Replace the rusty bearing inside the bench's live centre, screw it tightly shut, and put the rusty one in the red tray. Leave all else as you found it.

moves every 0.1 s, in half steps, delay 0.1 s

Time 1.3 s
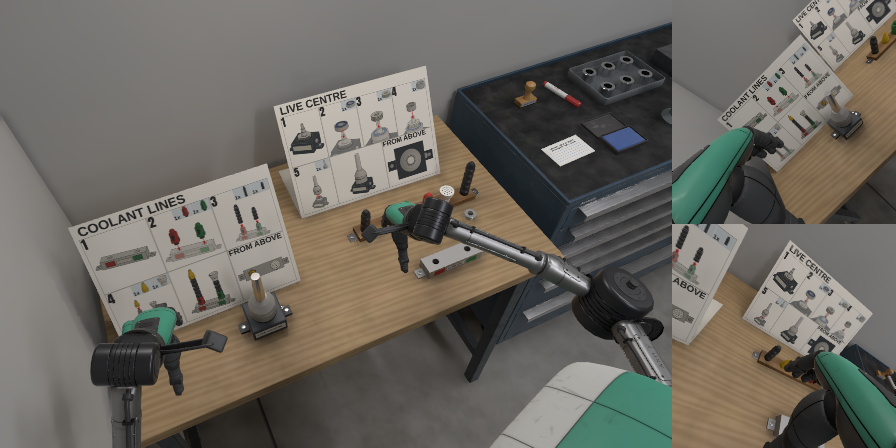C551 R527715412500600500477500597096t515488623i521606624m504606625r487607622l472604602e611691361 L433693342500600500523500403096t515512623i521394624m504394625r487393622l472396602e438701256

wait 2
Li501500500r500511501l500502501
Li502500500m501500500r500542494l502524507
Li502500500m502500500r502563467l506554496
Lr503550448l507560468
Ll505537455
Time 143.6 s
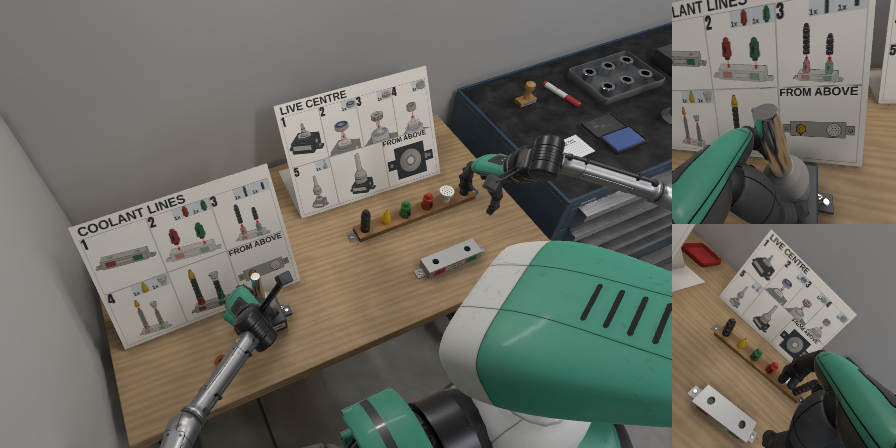C551 R573708436500600500450500587058t514510624i524583625m506583625r490540566l479539559e665676389 L454750396526589537581500442050t519486625i524422625m505420625r490457556l478458551e437684285

hold
hold
hold
L500500498500508500500
L500500498500516500500
L500500498500520500500t493477495
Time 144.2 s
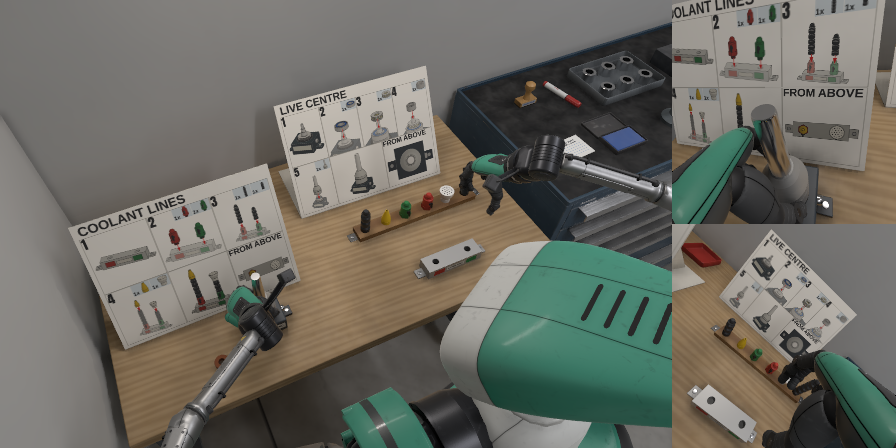C551 R573708436500600500450500587058t514510624i524583625m506583625r490540566l479539559e665676389 L455750396525589538583501444050t518486625i524422625m505420625r490457556l478458551e437685286

L500498498500520500500
L497498496500514500500
L497500496500510498500t491478495i500510499m501513497
L497500494500508498500
L497500494498508500500
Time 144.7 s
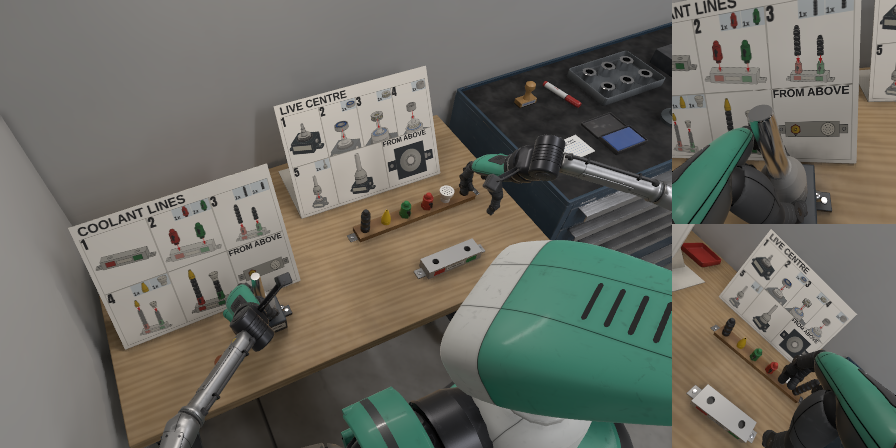C551 R573708437500600500450500587058t514510624i524583625m506583625r490540566l479539559e665676389 L455750397530589535575500434049t518485625i524423625m506420625r490457556l478458551e438685284

L497498494498508500500t490478495
L500498498500500500500
hold
L500500498
hold
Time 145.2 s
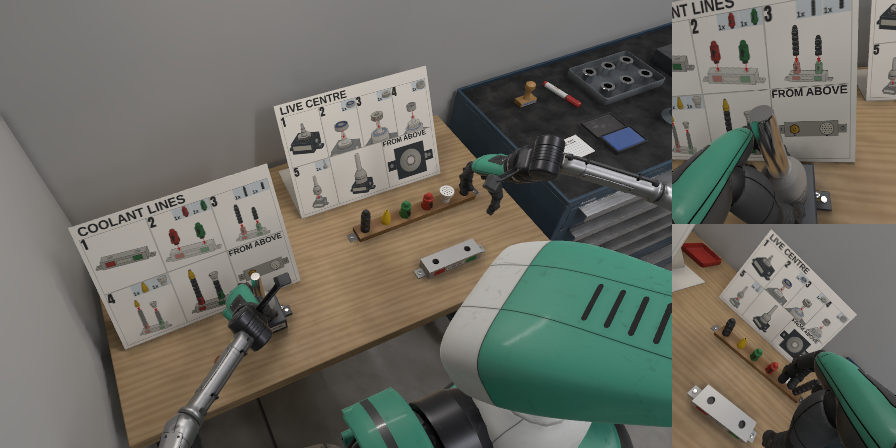C551 R573708436500600500450500587058t514510624i524583625m506583625r490540566l479539559e665676389 L455750397530589534575500434050t516486625i524422626m506420625r490457556l478458551e438684284

hold
Lt494483497i500507499m501510498
L500500498502504502500t498494500i500502500m500503500
L500498498t500501500i500499500m500499500
L500498498502506502500t500501500i500499500m500499500
Lt499501500i500498500m500498500
L500494500t499502500i500498500m500498500
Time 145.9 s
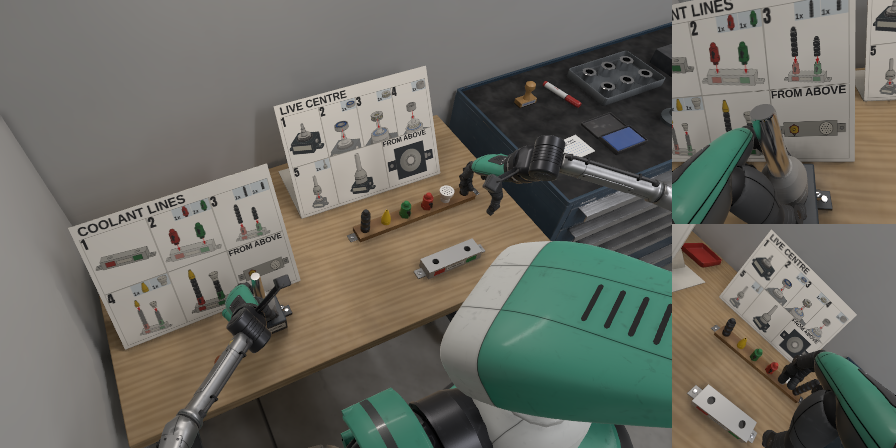C551 R573708436500600500450500587058t514510624i524583625m506583625r490540566l479539559e665676389 L455750397531589535573502432054t516488625i524420626m506418626r490457556l478458551e438685283

L500482500498502502500t499506500i500494500m500495500r500501501l500501501
L500466500496500503500r500502504
L500448498496498503500t500503500m500498500l501502505
L500432498494498503500i499499500r500501507l501501504
L500414498491502506500m500501500
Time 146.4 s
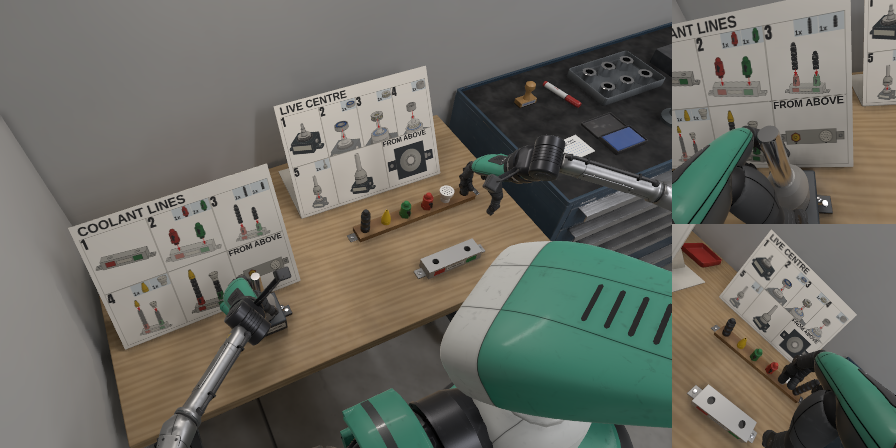C551 R573708436500600500450500587058t514510624i524583625m506583625r490540566l479539559e665676389 L455740396529590533573501432064t515493625i524414626m506413626r490459561l479460555e438683282

L500402500488508510500r500500504l500500502
L500400502485528517500r500500502
L501404504482546524500l500500502
L496414499481558528500r500500501
L488428488483560528500l500500502
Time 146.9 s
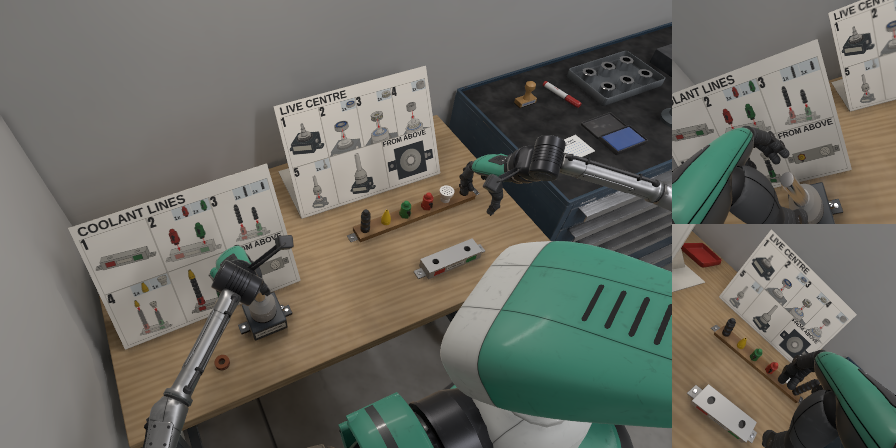C551 R573708436500600500450500587058t514510624i524583625m506583625r490540566l479539559e665676389 L454717395519597514552502414064t515493625i523414626m506414626r490460565l478460558e438678285

L464458458486558523500
L442488429491552520500
L429508411495548517500
L429516411497546515500
L437532420498542513500
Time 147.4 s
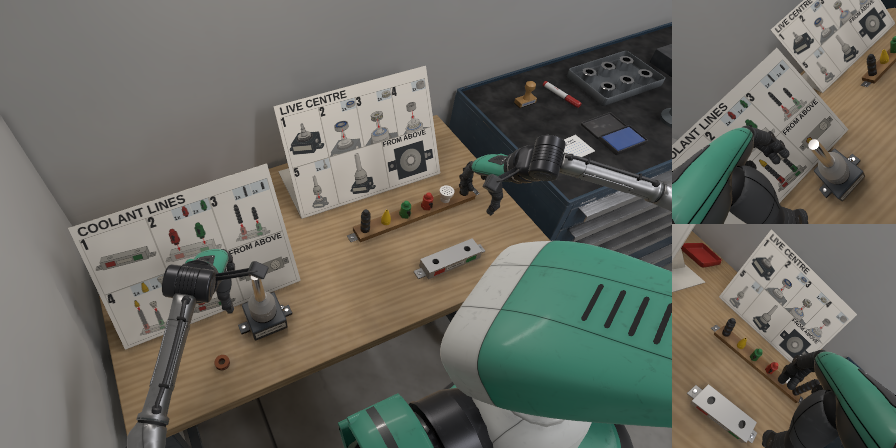C551 R573708436500600500450500587058t514510624i524583625m506583625r490540566l479539559e665676389 L441713379505600502509501400064t515493625i523414626m506414626r490460566l478460559e440681272

L447554432498534511500
L468582459497520507500
L487602484
L498614498e503512495
L500614500500502502500
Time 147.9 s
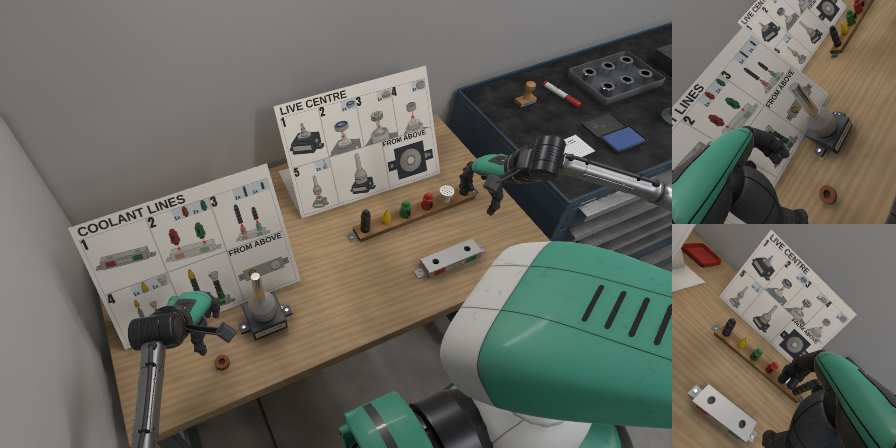C551 R573708436500600500450500587058t514510624i524583625m506583625r490540566l479539559e665677389 L433734370501600500493500400064t515493625i523414626m506414626r490460566l478460559e443684264

L502606500
L502590500
L502576498
L502560498
L502534500
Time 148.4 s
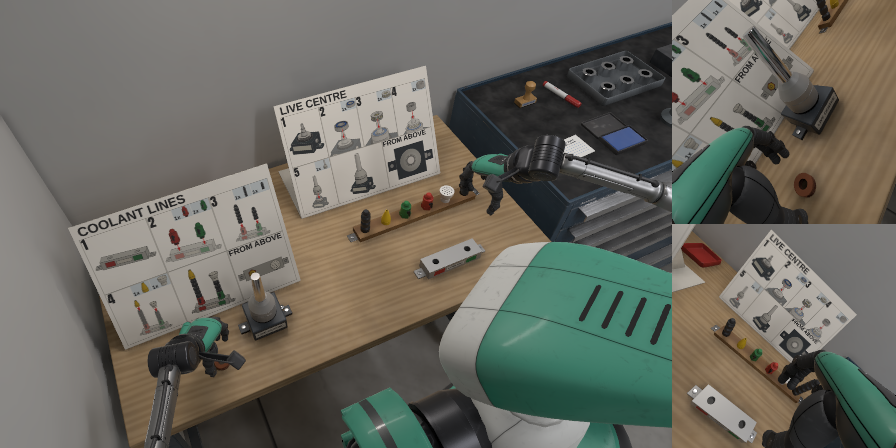C551 R573708436500600500450500587058t514510624i524583625m506583625r490540566l479539559e665677389 L433756370500600500492500400064t515493625i523414626m506414626r490460566l478460559e442685266

hold
L500500500
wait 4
L500500502
hold
hold
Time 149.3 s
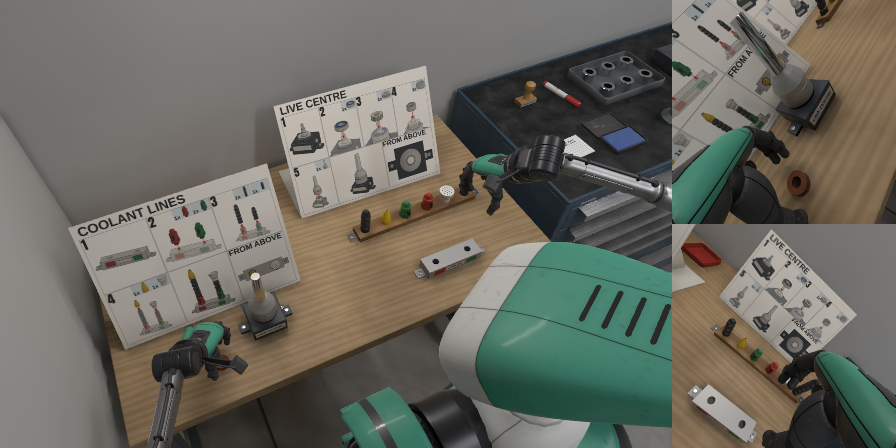C551 R573708436500600500450500587058t514510624i524583625m506583625r490540566l479539559e665677389 L433757370499600500492500400064t515493625i523414626m506414626r490460566l478460559e442686267

hold
L500502500500500498500t500497500i500504500m500505500
L500506500
L500508498t500497500m500505500
L502510498t500497500i500504500m500503500
L502510498t500497500
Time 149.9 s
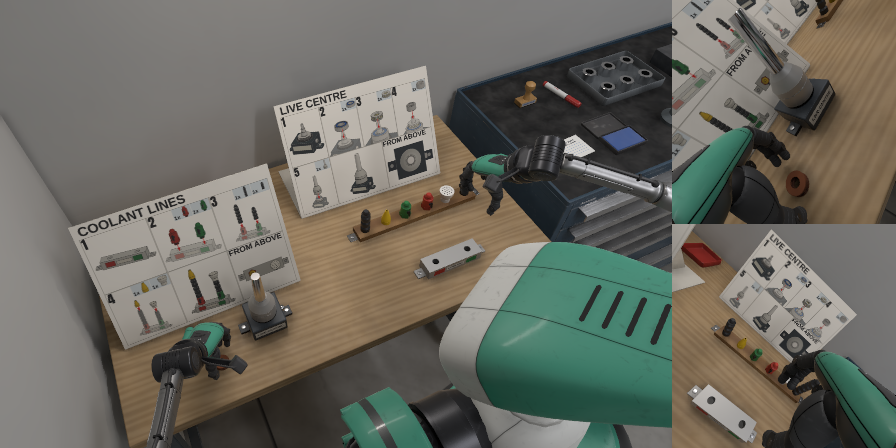C551 R573708436500600500450500587058t514510624i524583625m506583625r490540566l479539559e665677389 L433759370500600500492500400057t515490625i523418626m506419626r490460566l478460559e442686267

L502510500t500497500
L500510500i500502499m500502499
L500510500t500490499i500506499m500506499r500500498l501500499
L500510500t500498500i500501500m500501500r499500500l501501501
L500510500i500498501m500498501r500500501
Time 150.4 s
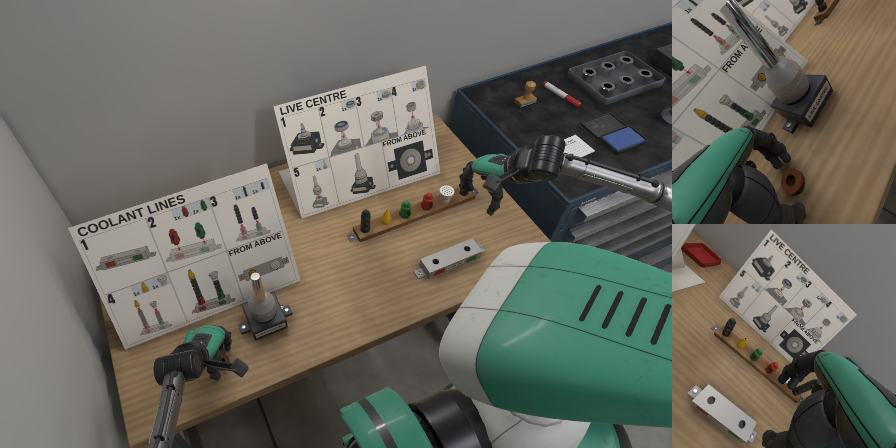C551 R573708436500600500450500587058t514510624i524583625m506583625r490540566l479539559e665677389 L433761370500600500492500400044t516483624i523424625m506424625r490460565l479460559e442686268

L500510500i500496500m500496500r500500501l500500501
L500510500
L500510500
L500500500
Lt500501499
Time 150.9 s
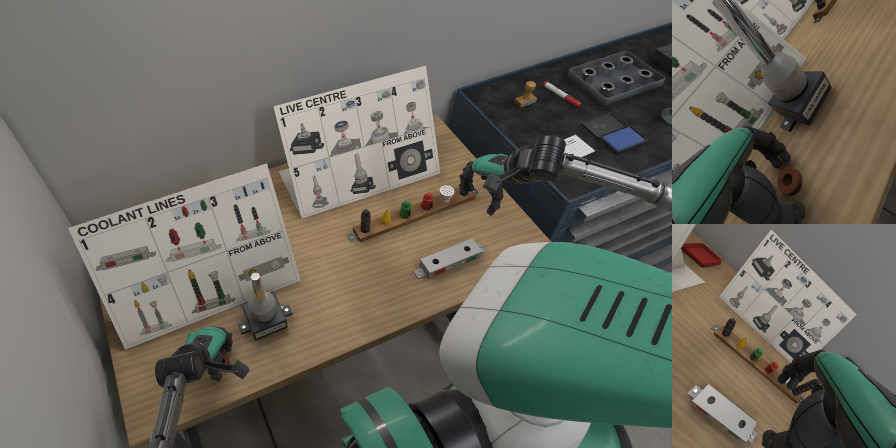C551 R573708436500600500450500587058t514510624i524583625m506583625r490540566l479539559e665677389 L433763370500600500492500400050t515485625i523421625m506421625r490460566l479461560e441686269

hold
hold
hold
Lt500500501
Lt500496501i500503501m500503501
Lt500490500i500509500m500509500
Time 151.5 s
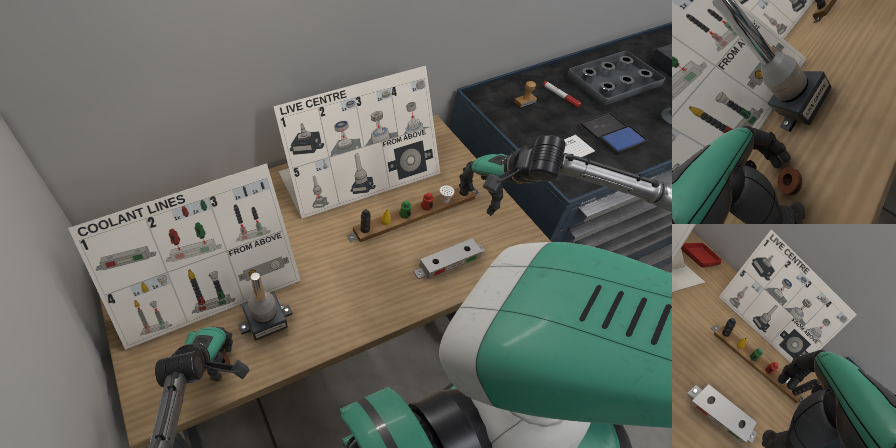C551 R573708436500600500450500587058t514510624i524583625m506583625r490540566l479539559e665677389 L433763370500600500492500400050t515486625i523421625m506421625r490460566l479461560e441686269

Lt500488500i500512500m500512500
Lt500489500i500513500m500512500
Lt501491498i500505499m500504499r500500499l500500499
Lt502477493i499512497m500510496r500500497l500500497
Lt504464484i498518493m499516492l501500497
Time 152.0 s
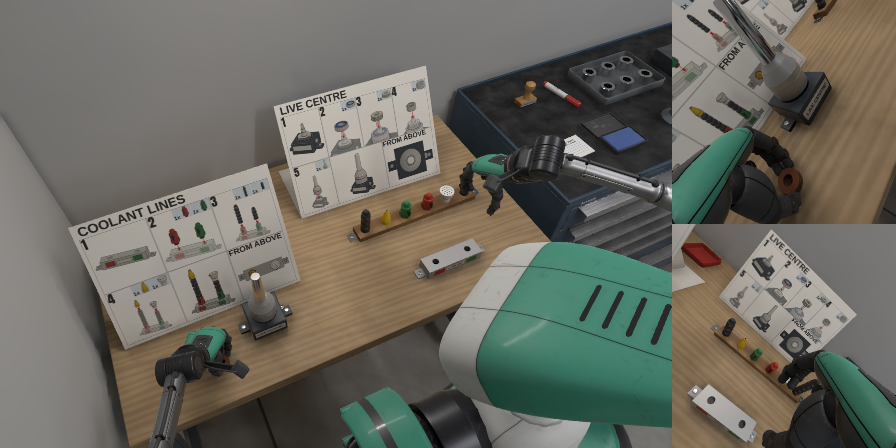C551 R573708436500600500450500587058t514510624i524583625m506583625r490540566l479539559e665677389 L433763370500600500492500400025t515472624i524432625m506433625r490460565l478461558e441686269

Lt504465484i497520493m499517492r500500497
L500496500t504465484i497522492m500518492r500500497l501499498
L500484500t503466485l501500498
L500472500r500500497l500500498
L500462500t503467485i496520493m499517493l500500498
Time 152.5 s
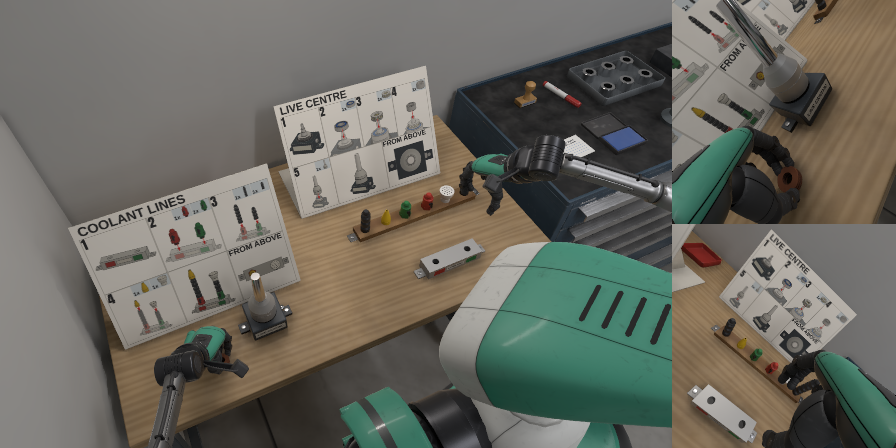C551 R573708436500600500450500587058t514510624i524583625m506583625r490540566l479539559e665677389 L433760370500600500492500400023t516471624i525433625m507434624r490460561l479460555e442686268

L500458500t503468487i496519494r500499497l500500498
L500458500t503469487i496518494m499516494l500499498
L500466500t503470488m500515494r500499498l500499498
L500478500t503471488i497517494r500499498
L500492500t502472489m500514495l500499499
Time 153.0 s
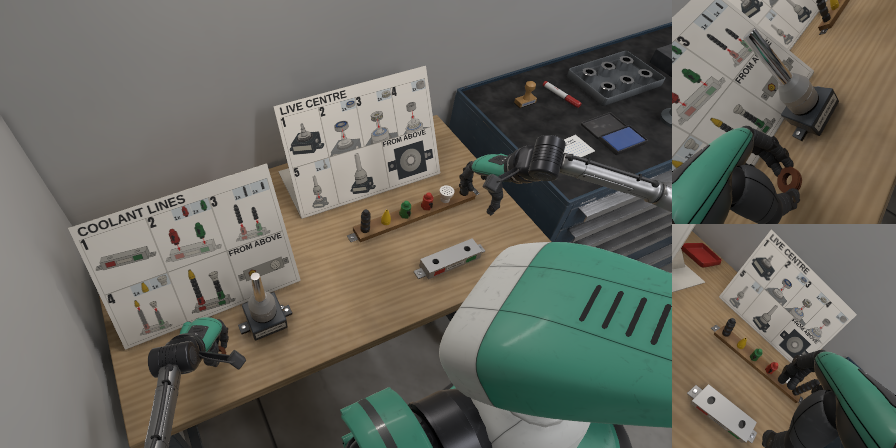C551 R573708436500600500450500587058t514510624i524583625m506583625r490540566l479539559e665677389 L433752370500600500492500400023t516471624i524433625m505434624r490459557l478459552e443685266

Li498517495r499499499
Lr499499499
Lt502473490i498516495m500513495r499498499
R500492500 L502492500t502475491
R502478498e498496500 L502478500t501476491i497515495e500476500
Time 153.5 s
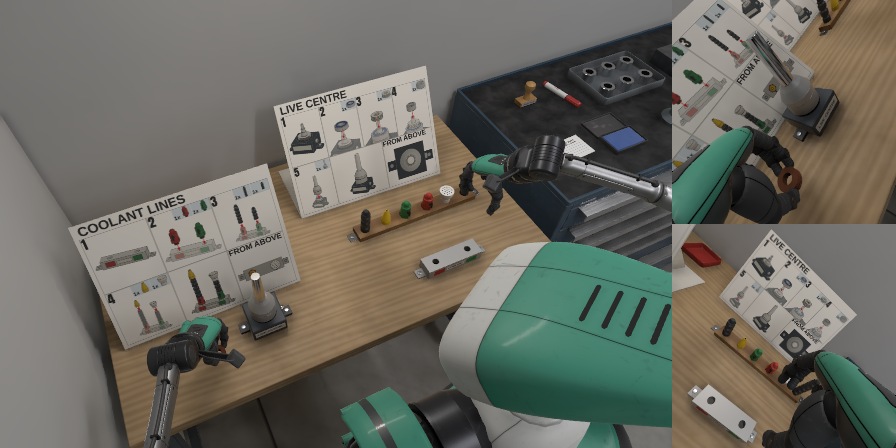C551 R573708436500600500450500587058t514510624i524583625m506583625r490540566l479539559e665677389 L433751370500600500492500400023t516471624i525433625m505434625r489457556l478458551e443685265

R502462498e496486501 L500462500m500512495e500456500
R502448498e496472499 L500448500e500440500
R500442498e494468501 L502442500502500500500t502475491e502442500
R500438500e492468503 L502440498t502474490i498516495m501513495e502444498
R500446502e494466501 L500444500e502448498
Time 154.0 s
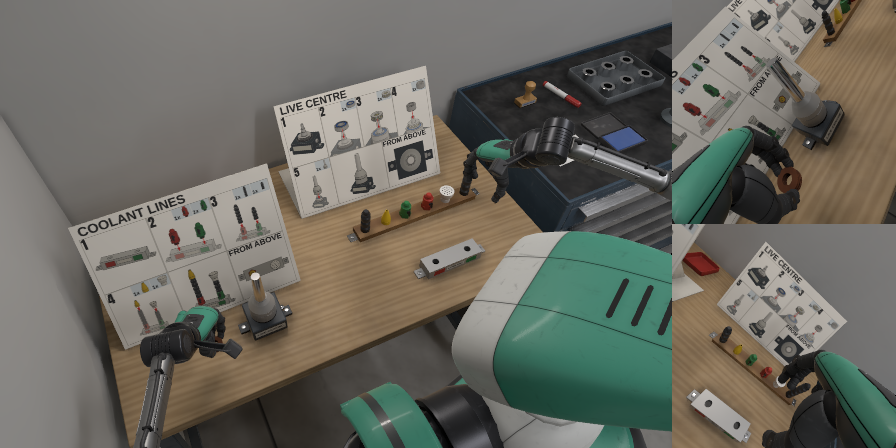C551 R573694436500600500450500587058t514510624i524583625m506583625r490540566l479539559e663671390 L433738370500600501492501400023t515471624i524433625m505434625r489457556l478458551e443672265

R500454502e496466499 L500454500e500452500
R498456500e496468499 L500454500e500452502
R498454500e494472501 L500456500e500452502
R500460500e494474499 L500460500e499454504
R500476500e496484499 L500476500e499464504
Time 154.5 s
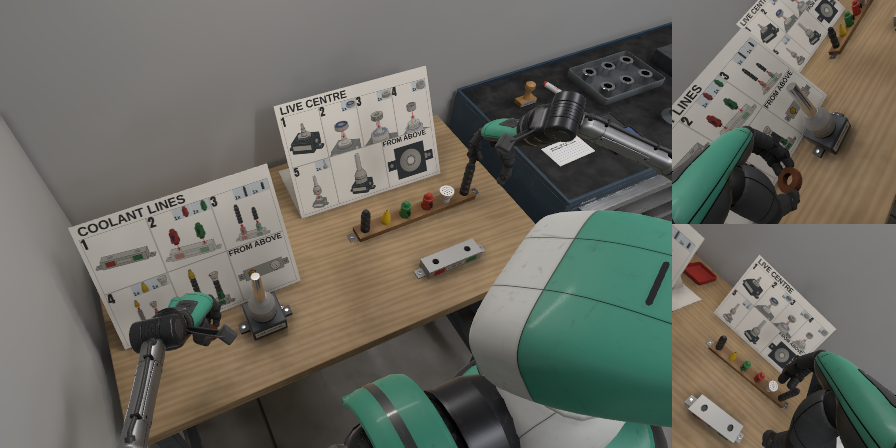C551 R573683436500600500450500587058t514510624i524583625m506583625r490540566l479539559e662663390 L433727370500600501492501400023t515472624i525433625m506434625r489457556l478458551e443660265

Re498500498 L500490500498500500500t502475491i497515495m499512495
hold
hold
hold
Lt502474490i497516495m500513494
